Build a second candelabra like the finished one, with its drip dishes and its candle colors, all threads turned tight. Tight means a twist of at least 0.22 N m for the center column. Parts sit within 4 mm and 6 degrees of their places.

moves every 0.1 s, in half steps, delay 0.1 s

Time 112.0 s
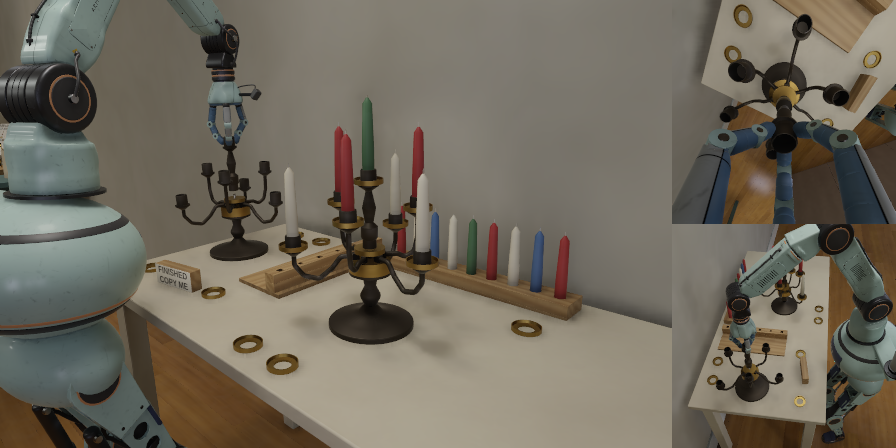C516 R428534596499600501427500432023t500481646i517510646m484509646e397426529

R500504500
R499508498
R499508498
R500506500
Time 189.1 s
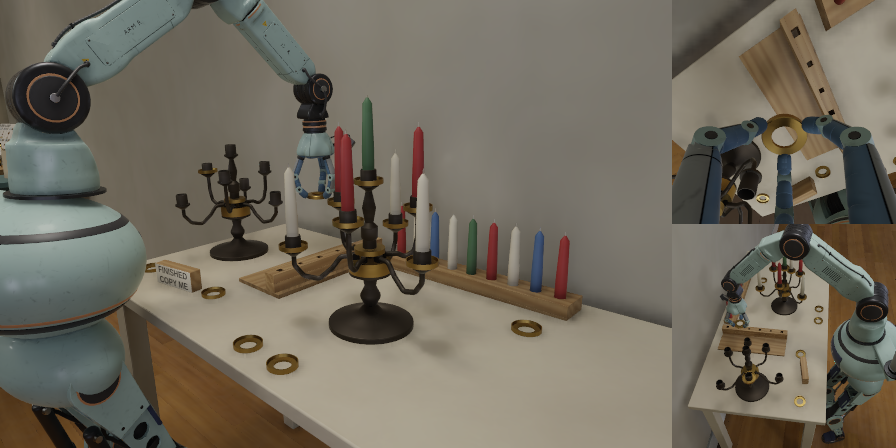C516 R488570566500600500471500404047t500470646i527516646m472517646e435450529

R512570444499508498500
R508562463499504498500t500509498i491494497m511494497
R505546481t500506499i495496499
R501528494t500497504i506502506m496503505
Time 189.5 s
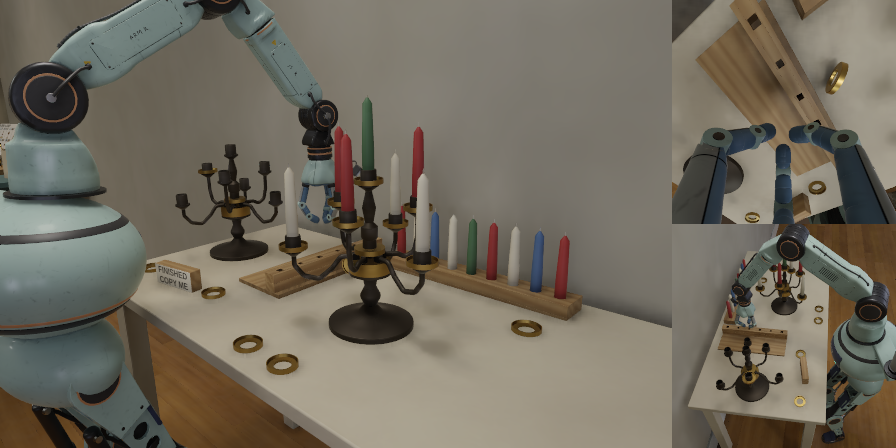C516 R491584557500600500467500406013t500483643i511507641m488506641e441456527

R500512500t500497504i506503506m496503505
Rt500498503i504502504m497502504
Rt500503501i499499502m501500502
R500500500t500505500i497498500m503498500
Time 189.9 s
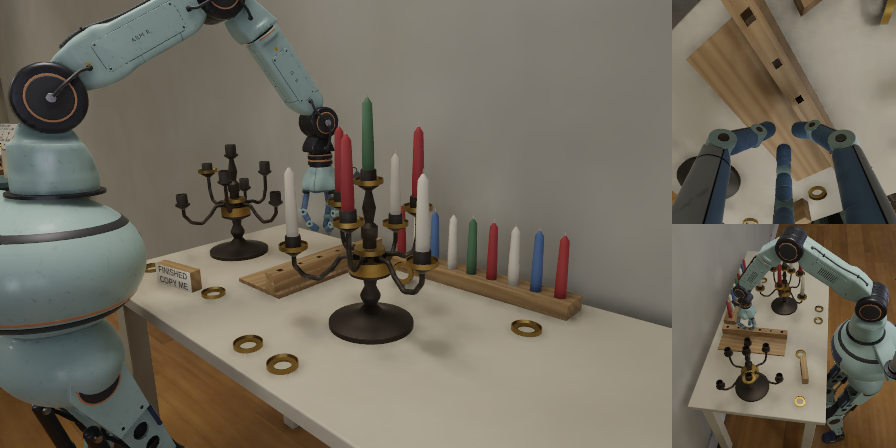C516 R491585557501600500467500406021t500481646i516509646m484509646e442457528

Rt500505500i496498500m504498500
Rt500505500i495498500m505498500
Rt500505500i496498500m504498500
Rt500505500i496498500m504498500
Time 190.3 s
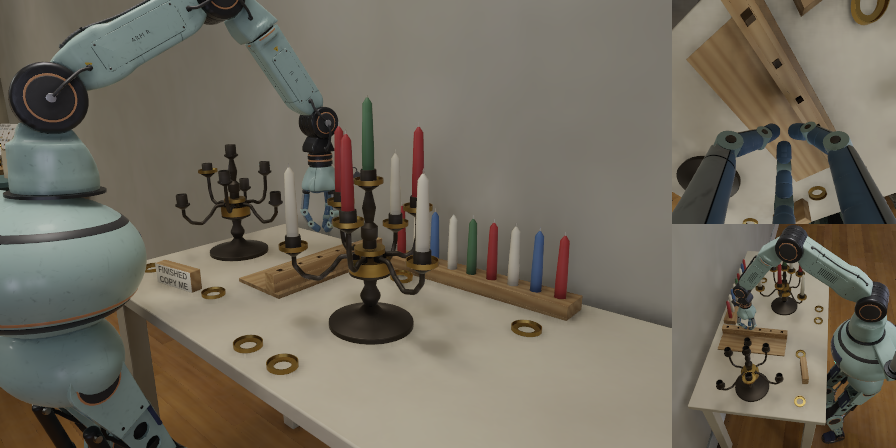C516 R491585557501600500467500406010t500488647i511507647m489507647e442457528

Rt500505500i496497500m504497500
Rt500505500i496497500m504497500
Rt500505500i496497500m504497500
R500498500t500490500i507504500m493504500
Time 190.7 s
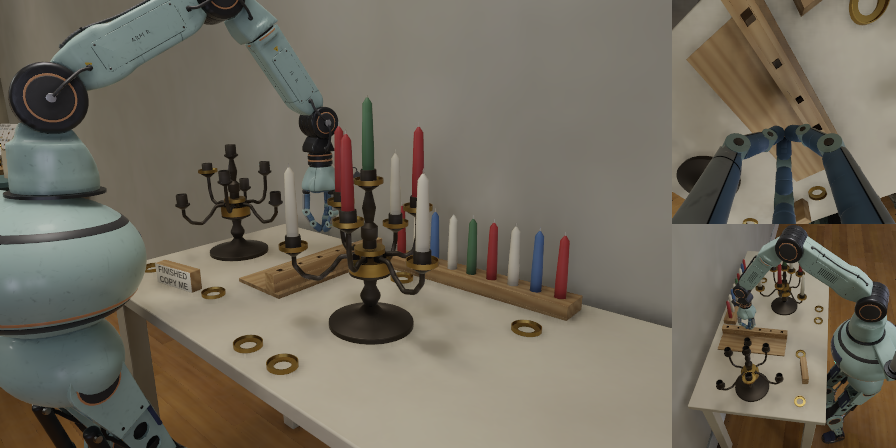C516 R491585557501600500467500406001t500493647i508504647m492504647e442457528

R500490500t500483499i518510499m482510499
R502484499500498500500t500471499i528516499m472516499
R503478498500492500500t500474500
R509476495500482500500
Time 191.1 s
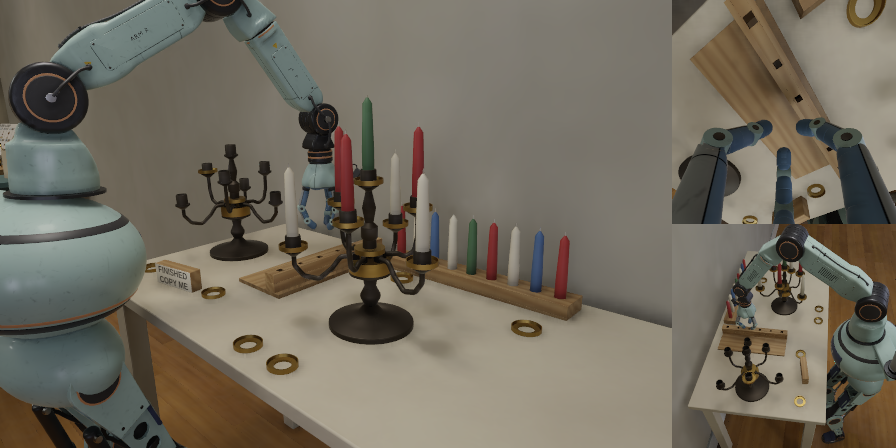C516 R491582556501600500469500405053t500466647i530517647m470517647e441455527

R514478492500470500500
R518488488498460501500
R523500487498448501500
R527510486500442500500
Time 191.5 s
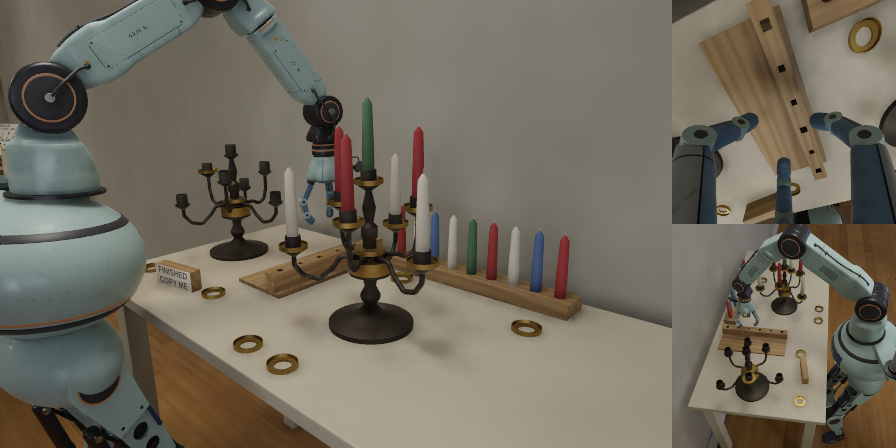C516 R495579554500600500499500400067t500459647i536521646m464521646e442454525

R527514483500440500500
R529514482500438500500
R527514483500438500500
R527512486500438500500
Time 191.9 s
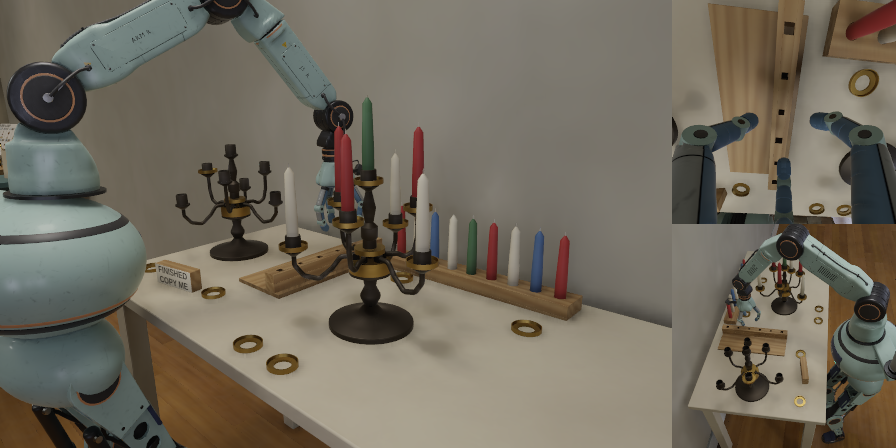C516 R501582550500600500544500410067t500459647i536521646m464521646e446458523

R527512483500438500500
R527514483500438500500
R527514483500438500500
R527514483500438500500
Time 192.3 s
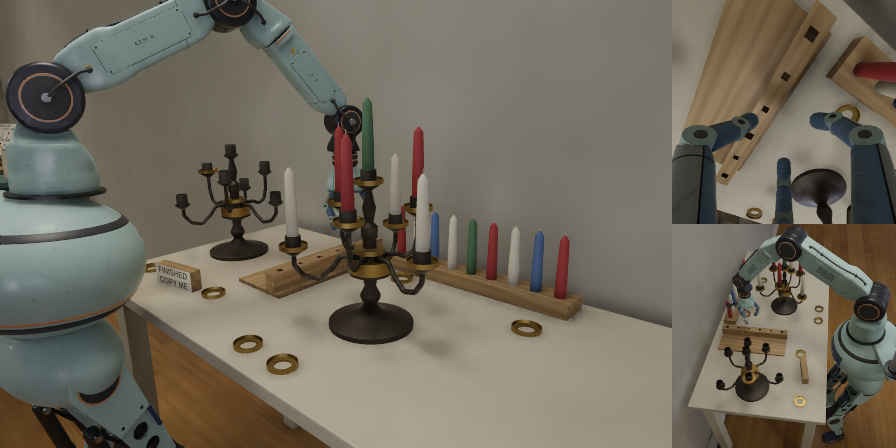C516 R507585547500600500580500440067t500459647i536521646m464521646e449463521

R527512483500440500500
R526514484498440501500
R529514485500438500500
R527514483500438500500
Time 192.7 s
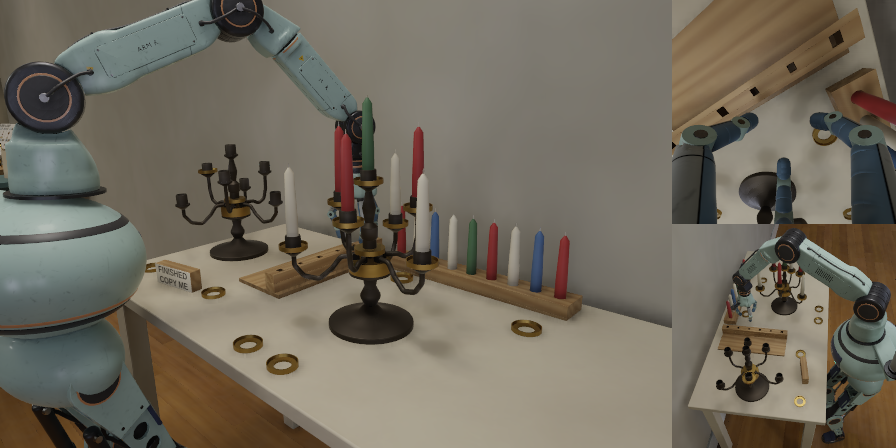C516 R513588543500600500598500482067t500459647i536521646m464521646e453468519

R527512483500438500500
R527514483500438500500
R527514483500438500500
R527514483500438500500
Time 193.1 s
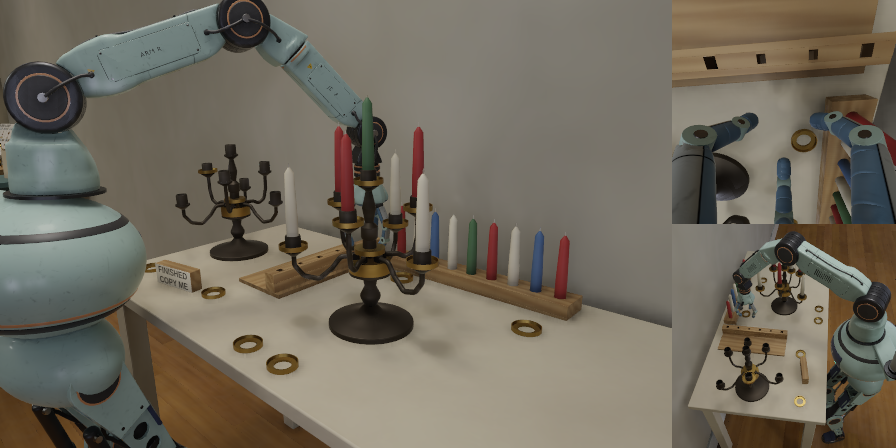C516 R519591540499600500596500529067t500459647i536521646m464521646e456473517

R529514485500440500500
R524518486500442500500
R521524488500450500500
R517532489500462500500
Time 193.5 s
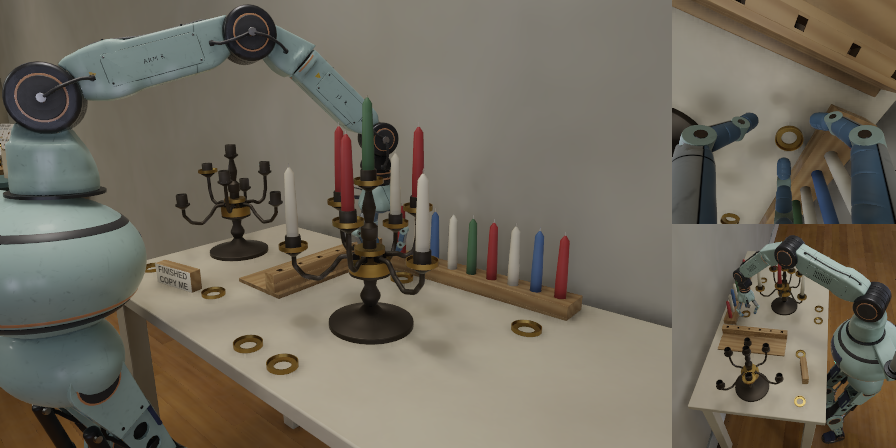C516 R524594537499600500578500563067t500459647i536521646m464521646e459478515

R512536493499476498500
R505534496499486498500
R502524499
R500516500
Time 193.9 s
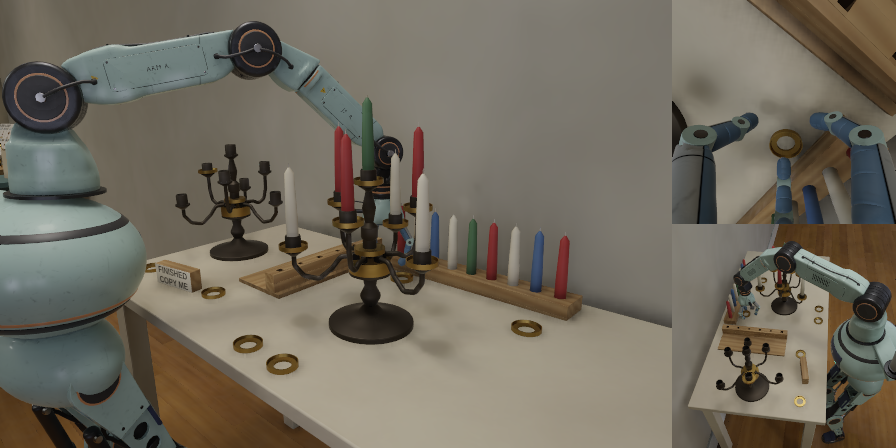C516 R526602535500600499567501575067t500459647i536521646m464521646e461486515

hold
R500502500
hold
hold
R507500499
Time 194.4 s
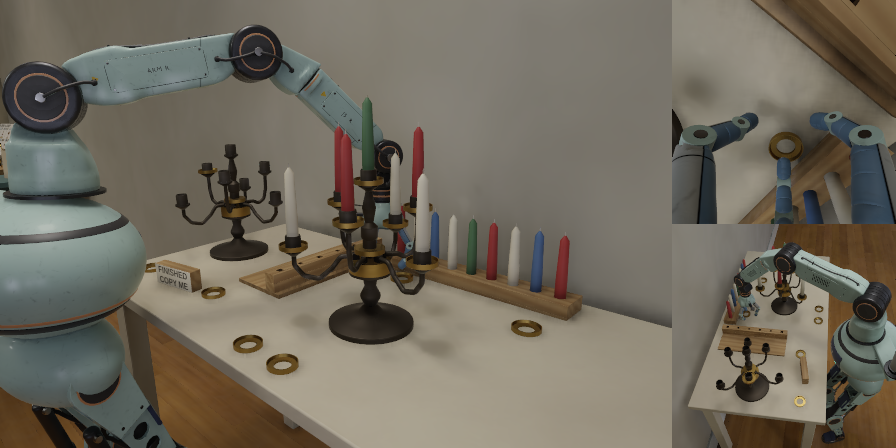C516 R526603535500600499567500574067t500459647i536521646m464521646e461487515

R514502499500502500500
R523502497502504499500
R532504495500506500500
R536504494500506500500
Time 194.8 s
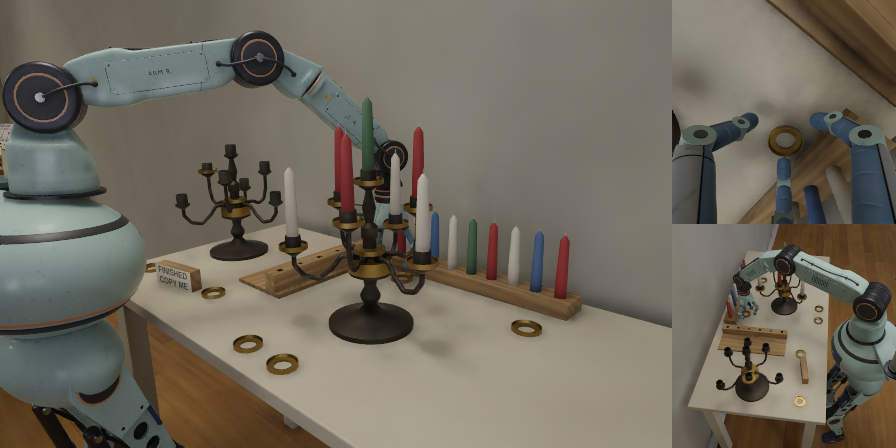C516 R531603535500600500569500573067t500459647i536521646m464521646e462492513

R535504495500506500500
R527502496
R519502498502502499500
hold
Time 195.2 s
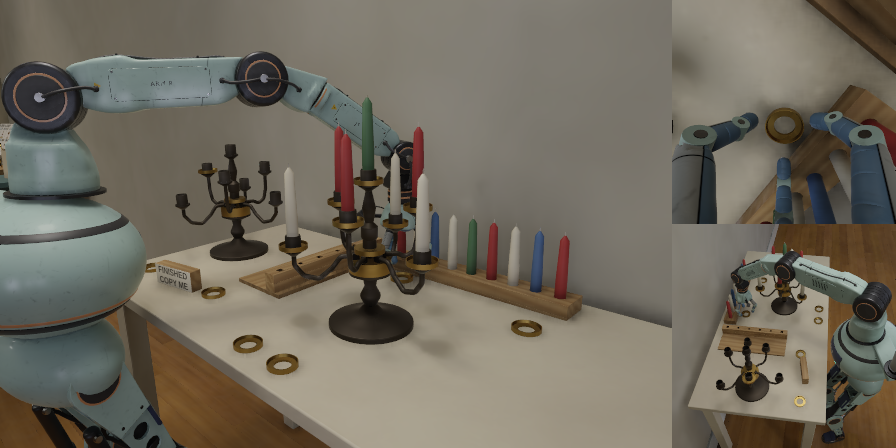C516 R537604534500600500571500571067t500459647i536521646m464521646e464500512

hold
R500500500
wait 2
R500504500
R500508500
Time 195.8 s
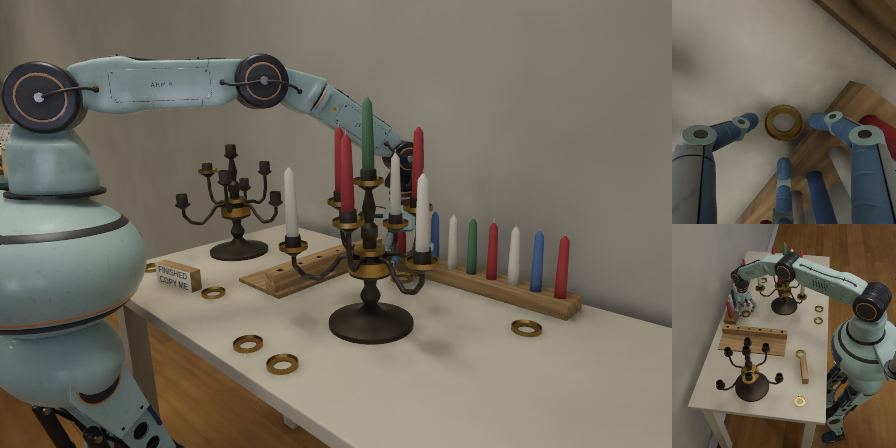C516 R537604534500600500571500571067t500459647i536521646m464521646e464500512

R500510500
R498510501
R498508501
R498508501
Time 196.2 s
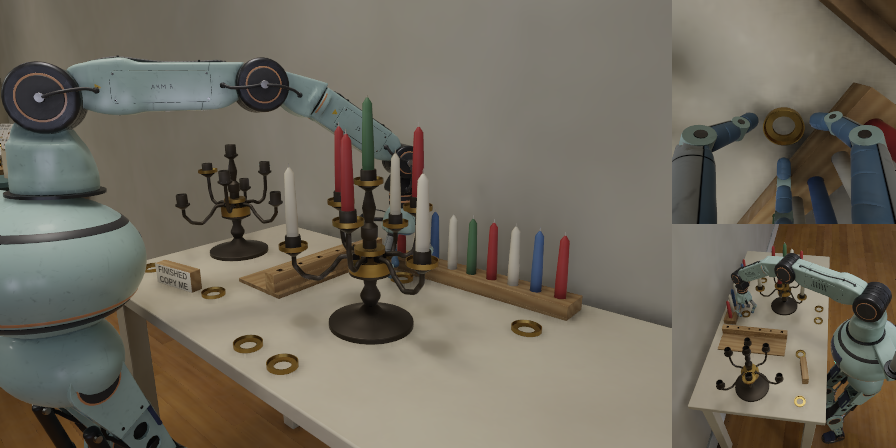C516 R537606534500600500571500570067t500459647i536521646m464521646e464502512

R500508500
R499508498
R497510500
R497510500
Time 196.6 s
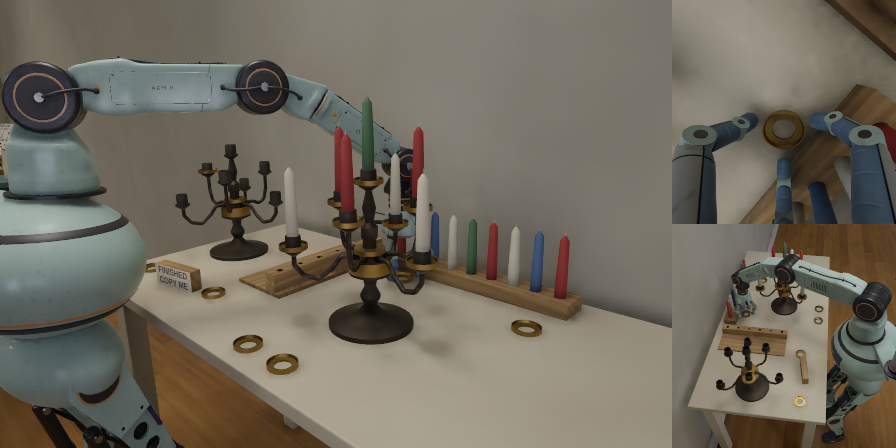C516 R536608534500600500571500570067t500459647i536521646m464521646e464503512

R498508501
R500508500
R500508500
R500508500
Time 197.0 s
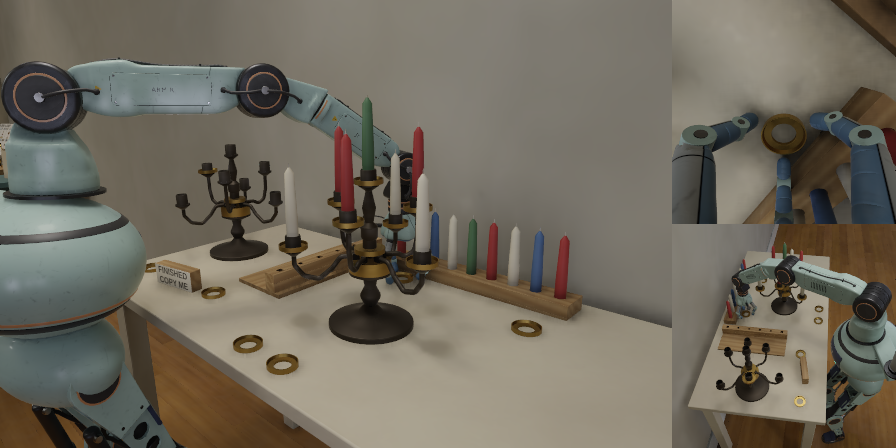C516 R536610534500600500571500571067t500459647i536520646m464521646e464505512

R500500500
Ri500501501
hold
hold
hold
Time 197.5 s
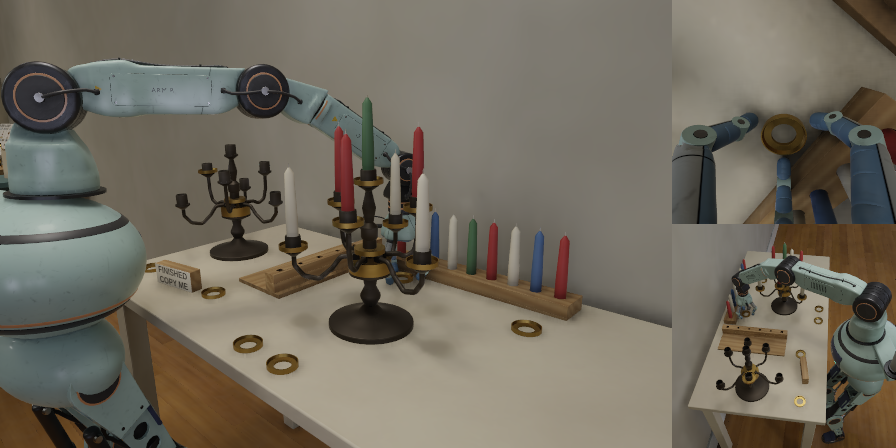C516 R536610534500600501571499571067t500459647i536521647m464521646e464505512

hold
R500502500498502501500
R500504500497502500500t500505500i495498500m504498500
hold
R500504500t500505500
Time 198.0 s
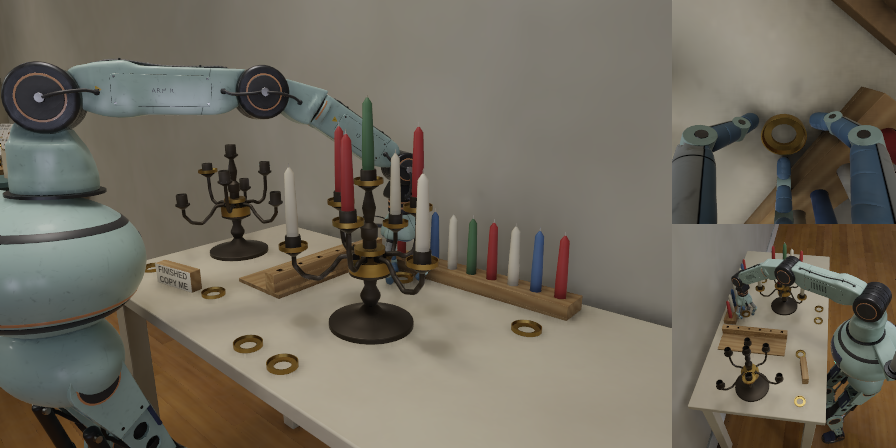C516 R536610534500600500571500570062t500462647i535520647m466519646e464505512

Rt500505500i495498500m504498500
Rt500505500i495497500m504498500
Rt500505500m504498500
Rt500505500i495497500m504498500
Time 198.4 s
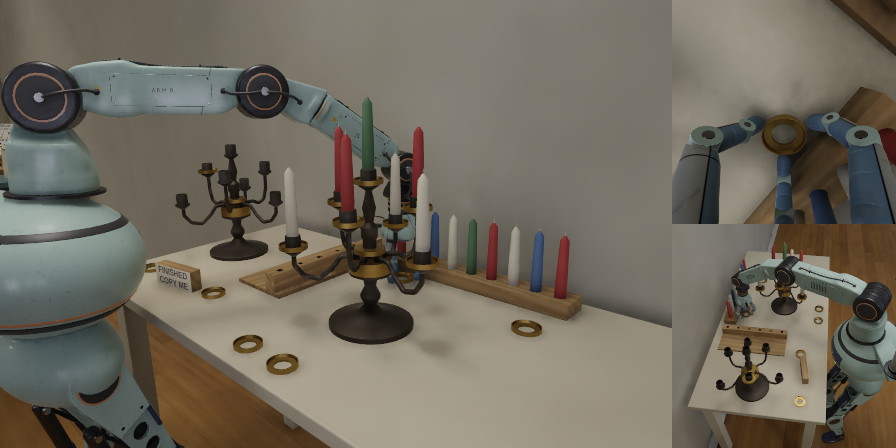C516 R536610534500600500571500570054t500468647i532519647m470518646e464505512

Rt500506500i495497500m504498500
Rt500506500m504498500
Rt500502500i499499500m500499500
Rt500505498i492496498m506495498
Rt500510496i486492496m512492496
R500502500t500513495i483490494m516490494
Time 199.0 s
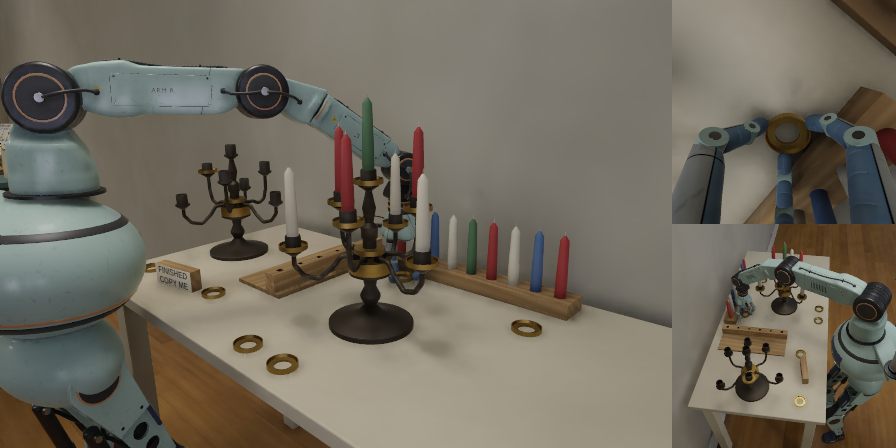C516 R536610534500600500571500570049t500471647i531518647m472517647e464505512

R500492500
R500480500
R500474500
R499474498
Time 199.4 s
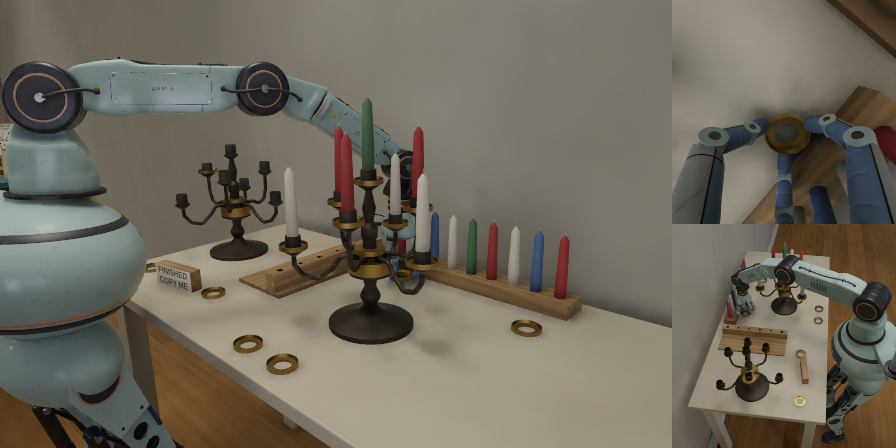C516 R536607534500600500572500570047t500472647i530517646m473516646e464501512

R500484500
R500494500
hold
hold
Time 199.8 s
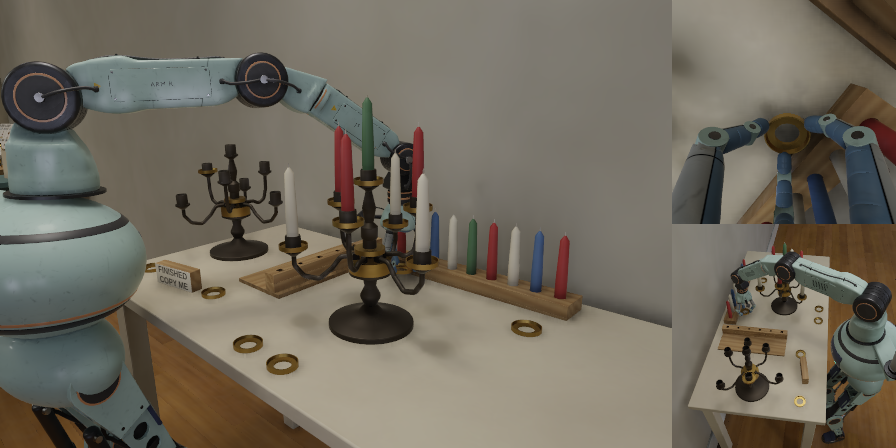C516 R536604534500600499572500570047t500472647i530517646m473516646e463499512

R500494500
R498486501
R492474506
R484464515
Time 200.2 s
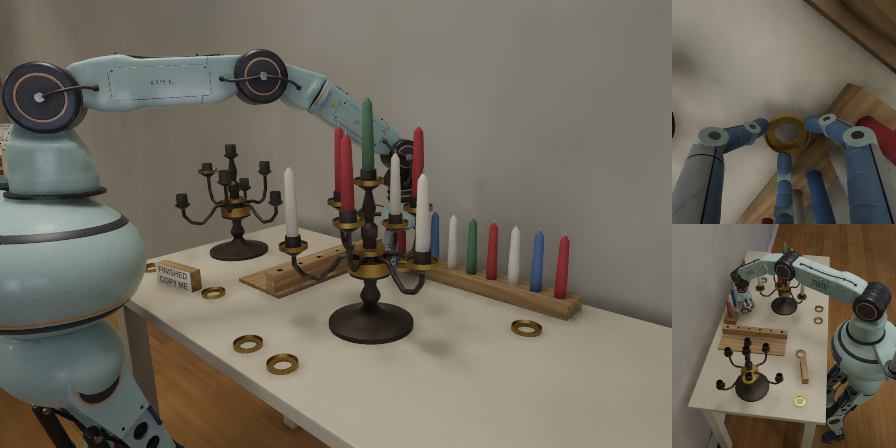C516 R535601535500600499572500570047t500472647i530517646m473516646e463496513

R472454525
R461446534
R454442542
R448442547
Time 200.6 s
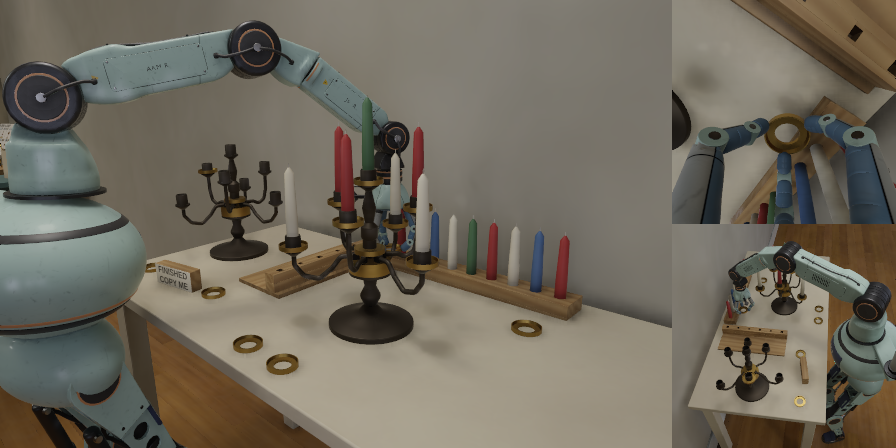C516 R528590542501600500572500570047t500472647i530517646m473516646e459481517

R445442549
R445442549
R446444548
R446444548
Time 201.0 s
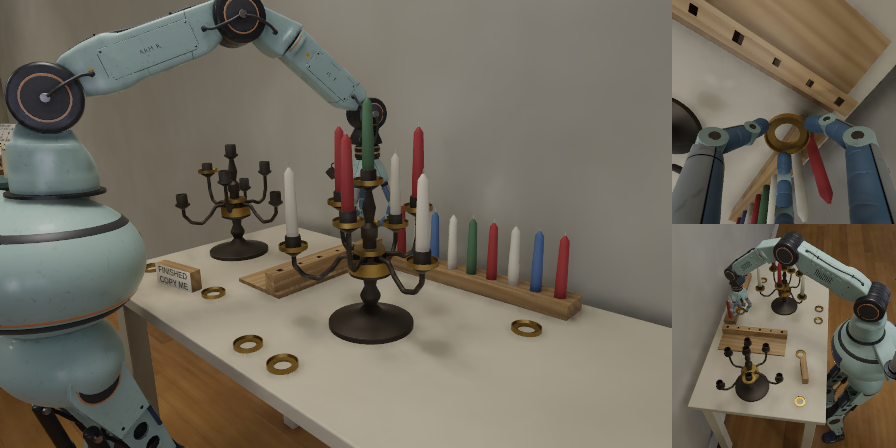C516 R517579551501600499572500570047t500472647i530517646m473516646e453469521

R446442551
R446442548498500501500
R445442549
R446444548
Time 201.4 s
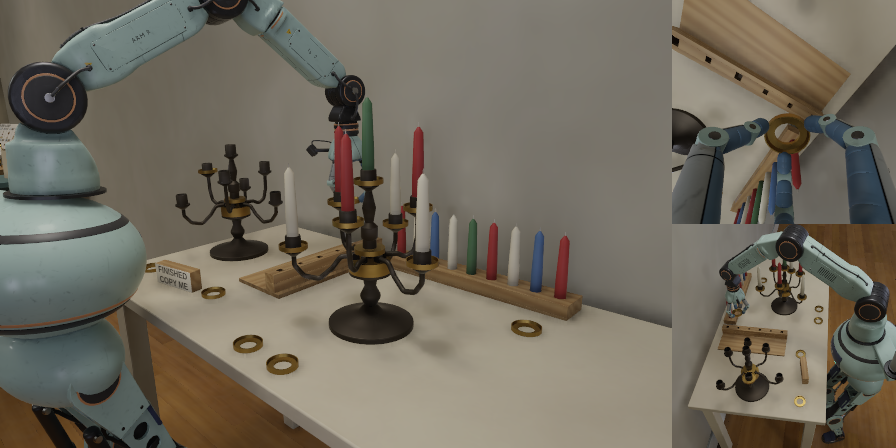C516 R504565563501600499572500570047t500472647i530517646m473516646e441455526

R446444548
R447444550
R447444550500502500500
R446446548
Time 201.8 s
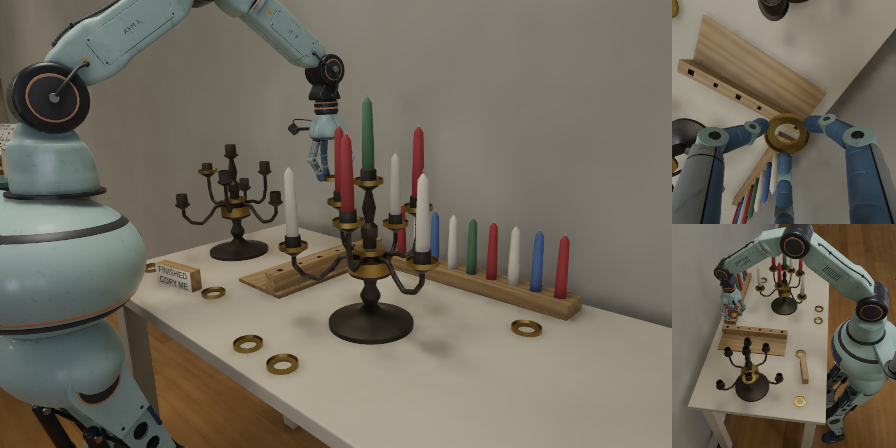C516 R492553574501600499572500569047t500472647i530517646m473516646e432446529

R445452549
R440458553
R440472556
R437482558
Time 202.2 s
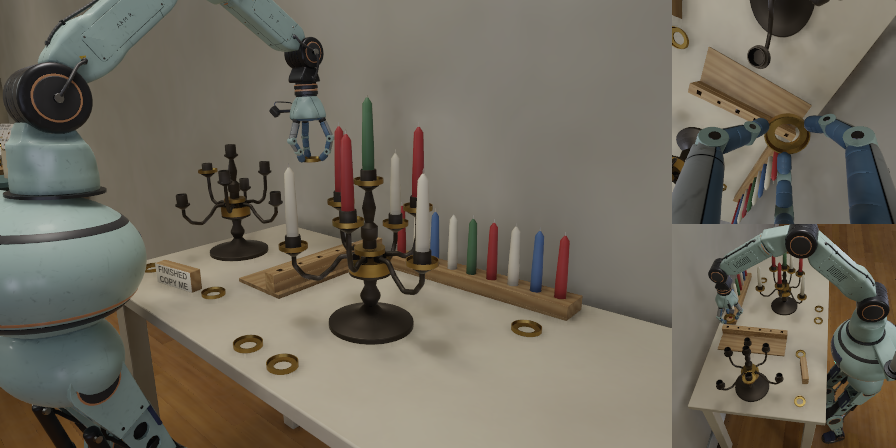C516 R479544585501600498572500569047t500472647i530517646m473516646e423442532

R433492561
R432496562500500500500
R432500562
R432500562
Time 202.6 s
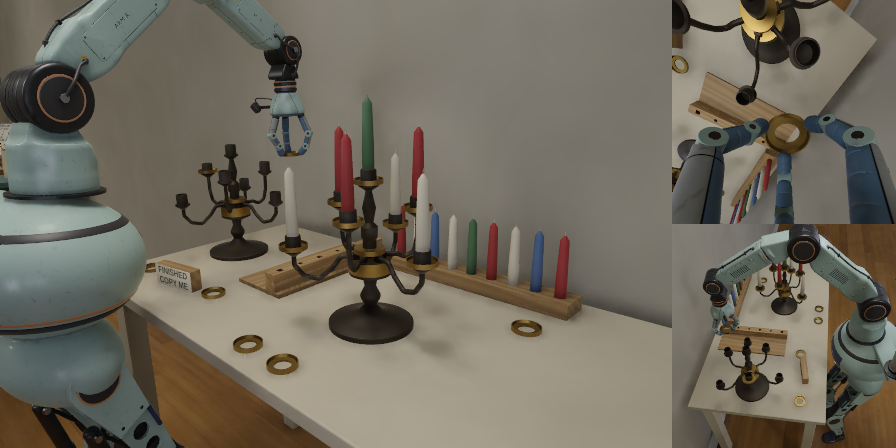C516 R465543598501600498572500569047t500472647i530517646m473516646e417442538

R431500561
R431500561500500500500
R432504562
R435510560i485491495m516492494
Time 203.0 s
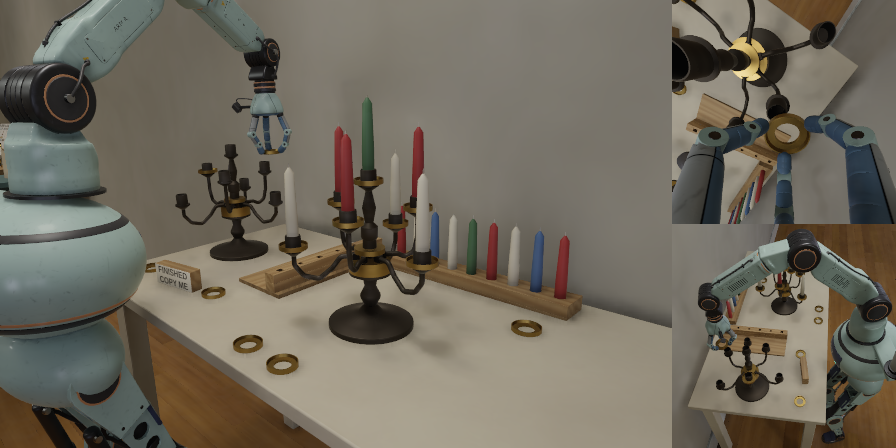C516 R449543612502600498572501569047t500472647i530517646m473516646e410444545

R437518556
R438528554
R443538553
R448546547
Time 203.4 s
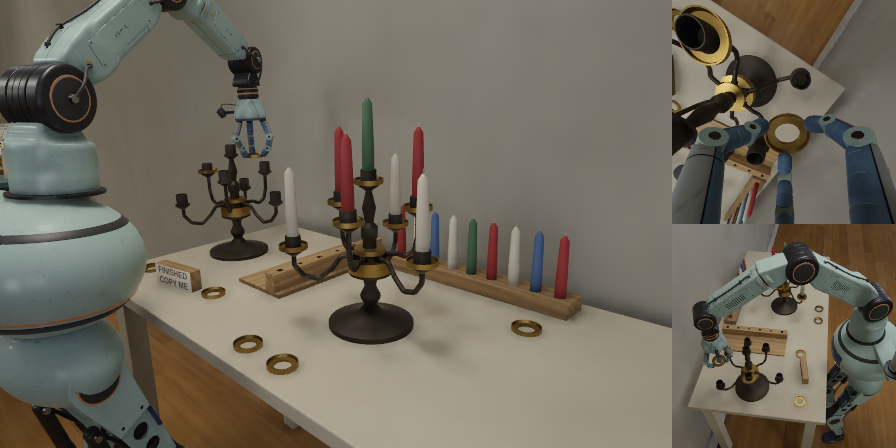C516 R436549624501600497572501569047t500472647i530518646m473517646e405450553

R459550535
R470548527
R482542517
R492530509
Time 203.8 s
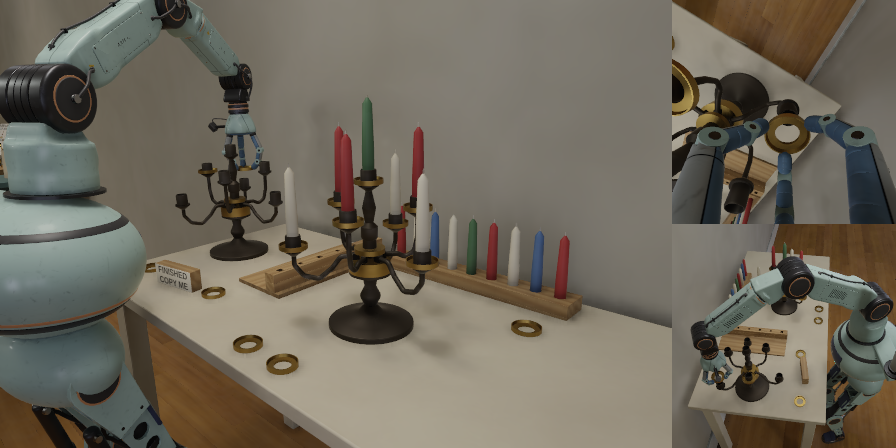C516 R429559630501600497572501569047t500472647i530518646m473517646e403458558

R497522502
R500512500
R502506499
hold
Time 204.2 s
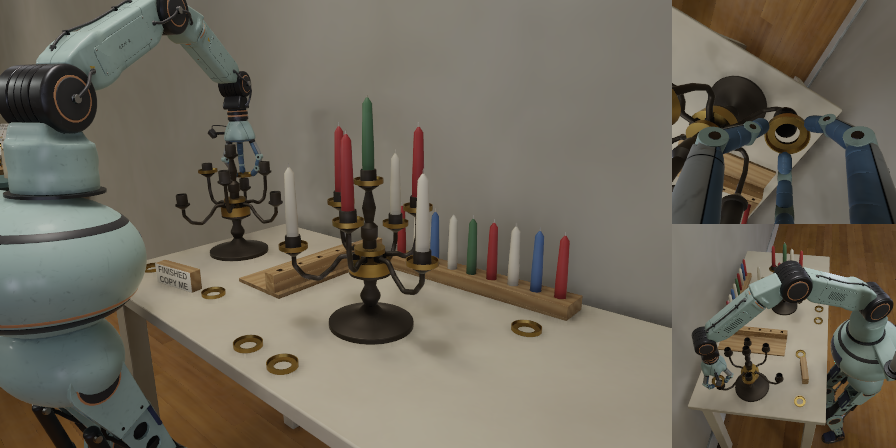C516 R429562631501600498572501569047t500472647i530518646m473517646e403459559

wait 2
R499502498
R498506497
R500508497t500511496m516490493
R502508499
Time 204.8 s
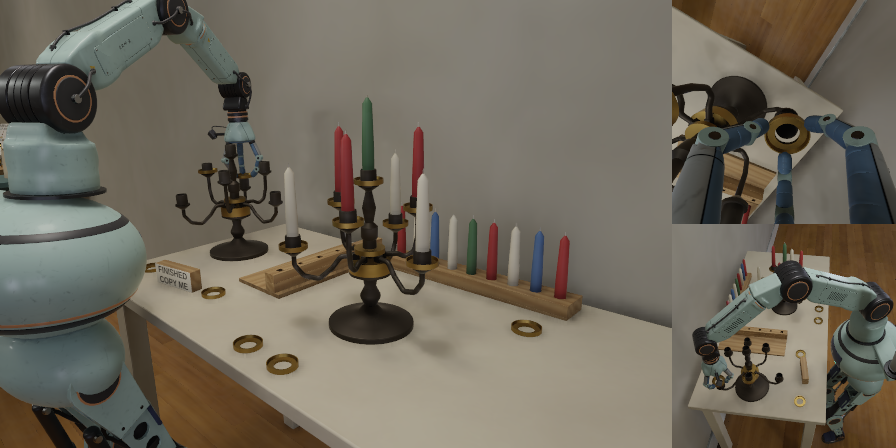C516 R429563630501600498572501569047t500472647i530518646m473517646e403459559

R500508500
R500508500
R499508498
R499510498
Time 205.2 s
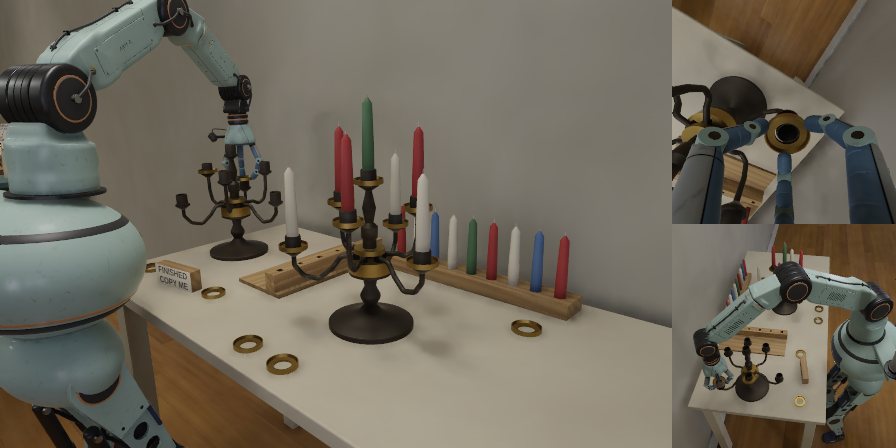C516 R429565630501600498572501569047t500472647i530517646m473516646e403460560

R500510500
R502512499
R500512497
R500510497
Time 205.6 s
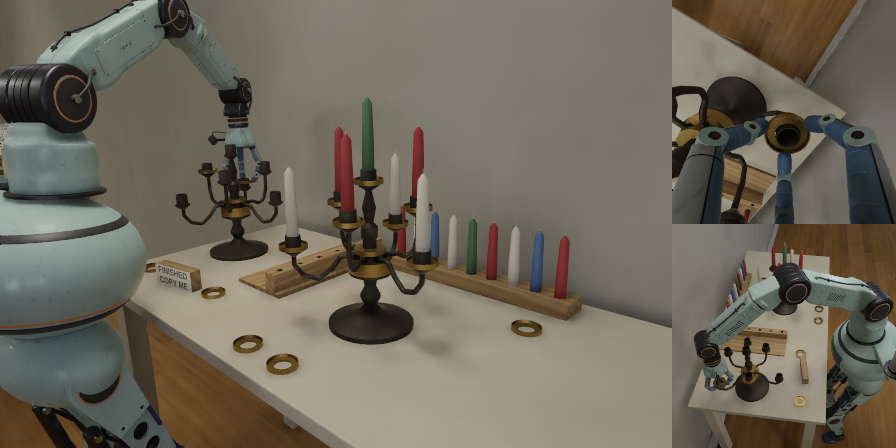C516 R429567630501600498572501569047t500472647i530517646m473516646e403461560

R500510497
R500496500
hold
hold
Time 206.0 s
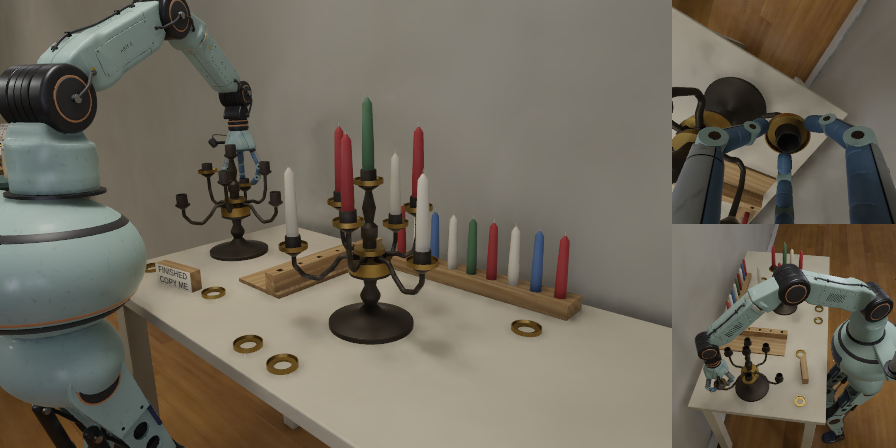C516 R429568630501600498572501569047t500472647i530517646m473516646e403461560

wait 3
R500500497
R500502497500502497500i484492495m515491494
R500504497
R499508496
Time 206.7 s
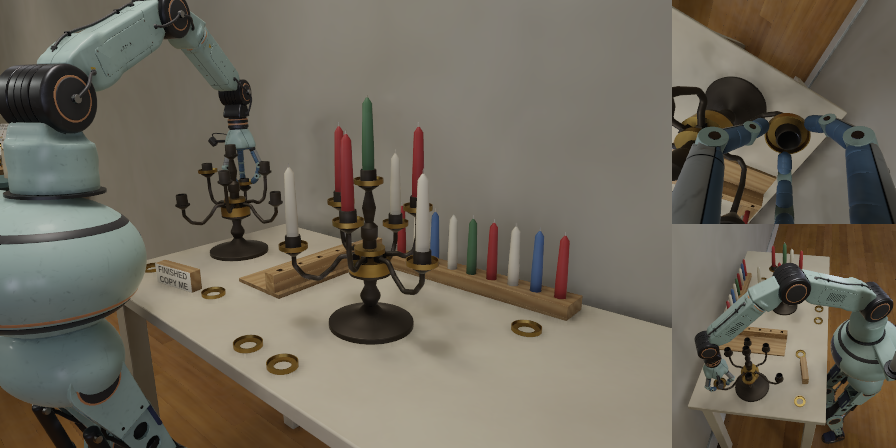C516 R429568630502600498573500568047t500472647i530518646m473516646e403461560

R499510496
R502496499
hold
hold
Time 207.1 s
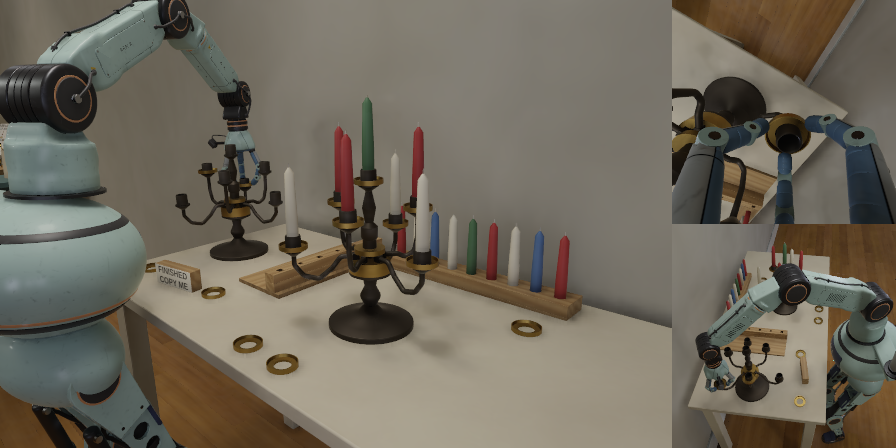C516 R429568630502600498573500568047t500472646i530518646m473516646e403461560

R499500498
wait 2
R500498497
R500494497
R500488497
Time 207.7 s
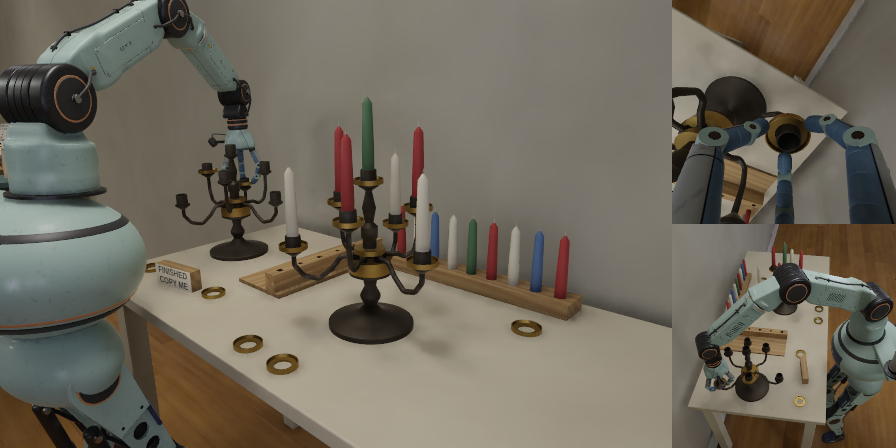C516 R429568630502600498573500568047t500472646i530518646m473517646e403461560

R499484498
R500482500501498502500
R500484500
R502488499
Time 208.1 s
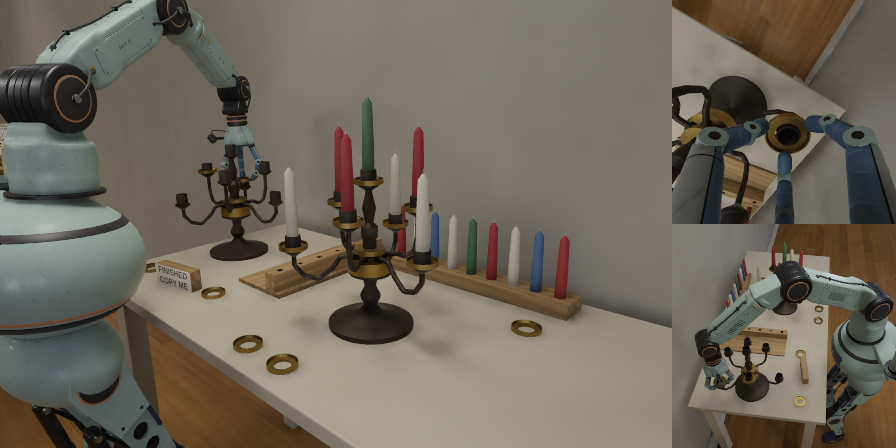C516 R429565630502600498572500569047t500472646i530518646m473516646e403459559

R500492500
R500494500
hold
hold
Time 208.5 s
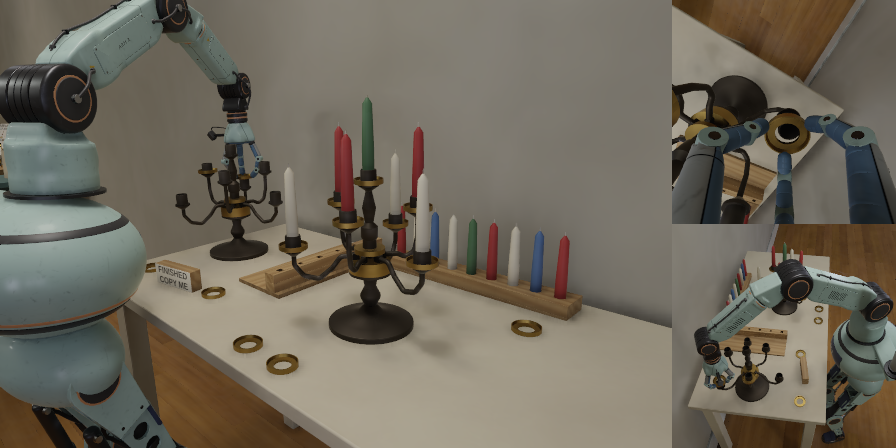C516 R429563629502600499572500569047t500472646i530518646m473516646e403458559

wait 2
R500502503
R501504504
R500506503
R500506500
